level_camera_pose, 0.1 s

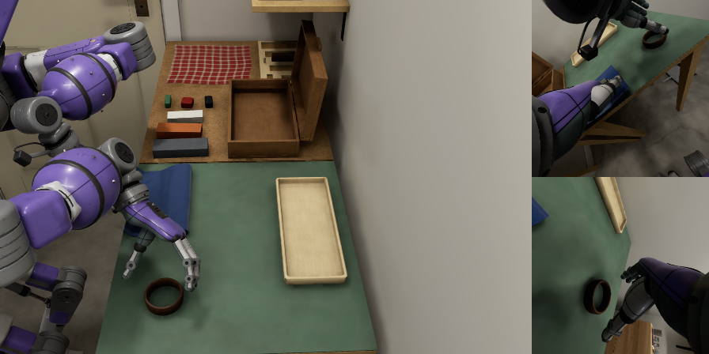R -177 721 547, -9 77 -63, 99 0 -14, 96, tips 15 -12 123, 21 106 124, 4 106 125, -12 107 122. L -349 737 746, -20 98 1, -98 -20 4, 30, tips 55 -104 74, 27 -144 97, 4 -154 102, -17 -144 98. Base. Camera 1634, 1 66 75, 100 -2 0
R456680387491577437599500486096t500500500i500500500m500500500r500500500 L413684437480598501402480504030t500500500i500500500m500500500r500500500 B500500500

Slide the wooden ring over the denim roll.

Rm500501500 L422688438497600501400497500030m500501500r499501501
